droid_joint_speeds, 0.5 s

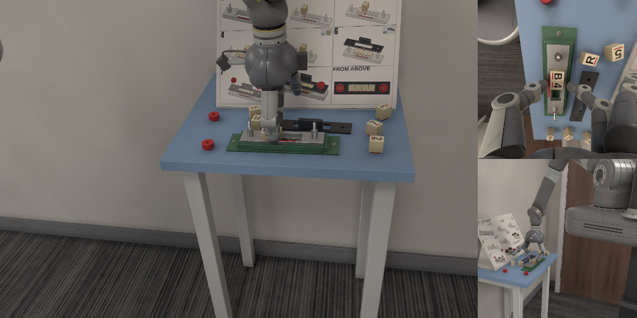R joints 36 62 15 99 -40 26 -16, 553 -214 50, 3 1 -100, 98 21 3, 36, tips 0 -30 176, 30 122 159, 0 29 178, -30 123 158. Torso joints 921. Base. Camera -114 -489 477, 72 40 -57, 42 -90 -11

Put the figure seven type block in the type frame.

[0.24, -0.05, 0.21, -0.17, -0.13, 0.34, -0.69, 0.76, 0.000, 0.000, 0.000, 0.000, 0.003, -0.003, 0.000, 0.000, 0.000, 0.000, 0.002, -0.002, 0.000, 0.000, 0.000, 0.000]
